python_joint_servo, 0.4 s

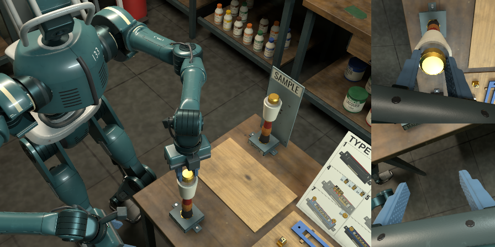R joints 78 61 -74 97 -77 72 -39, 503 -238 158, 16 48 -86, 95 -31 0, 72. L joints 99 0 -82 54 -86 101 -154, 541 -22 243, 0 -1 -100, 48 88 -1, 35. Torso joints 381. Base. Camera 930 -503 1168, -41 50 -76, 77 63 0
right.servo_j([1.362, 1.069, -1.290, 1.697, -1.339, 1.257, -0.678])
right.gripper.move(0.072)
left.servo_j([1.736, -0.001, -1.439, 0.941, -1.507, 1.762, -2.679])
left.gripper.move(0.035)
torso.move(0.381)
base.move(0.000, 0.000, 0.000)

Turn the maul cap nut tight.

left.servo_j([1.743, -0.004, -1.454, 0.930, -1.488, 1.756, -1.749])
left.gripper.move(0.046)
